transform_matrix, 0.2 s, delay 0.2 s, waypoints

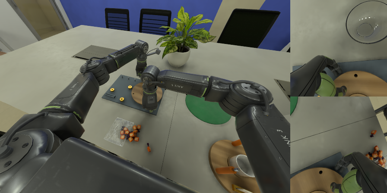R 422 114 46, 50 30 -81, -70 -41 -58, 34, tips 15 23 125, 24 71 126, 6 72 125, -10 40 66, -22 39 59. L 592 211 45, -52 -30 -80, -69 -40 60, 34, tips 15 -22 125, 23 -72 125, 6 -71 125, -10 -40 66, -22 -39 60. Base. Head 20 50. Camera 96 28 508, 60 22 -77, 34 -94 0
right matrix: 0.504 -0.703 0.502 0.422 -0.864 -0.407 0.297 0.114 -0.004 -0.583 -0.812 0.046; gripper: 0.034; thumb: 0.015 0.023 0.125; index: 0.024 0.071 0.126; middle: 0.006 0.072 0.125; ring: -0.010 0.040 0.066; little: -0.022 0.039 0.059
left matrix: 0.496 -0.694 -0.522 0.592 -0.868 -0.398 -0.296 0.211 -0.002 0.600 -0.800 0.045; gripper: 0.034; thumb: 0.015 -0.022 0.125; index: 0.023 -0.072 0.125; middle: 0.006 -0.071 0.125; ring: -0.010 -0.040 0.066; little: -0.022 -0.039 0.060
base: 0.000 0.000 0.000
head: 0.351 0.879

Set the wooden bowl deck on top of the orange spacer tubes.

right matrix: 0.503 -0.702 0.504 0.424 -0.864 -0.406 0.297 0.117 -0.003 -0.585 -0.811 0.031; thumb: 0.015 0.022 0.125; index: 0.024 0.071 0.125; ring: -0.010 0.040 0.067; little: -0.021 0.039 0.059
left matrix: 0.487 -0.703 -0.518 0.589 -0.873 -0.392 -0.290 0.209 0.000 0.594 -0.805 0.031; thumb: 0.015 -0.022 0.124; middle: 0.006 -0.072 0.126; little: -0.021 -0.039 0.060
head: 0.351 0.873
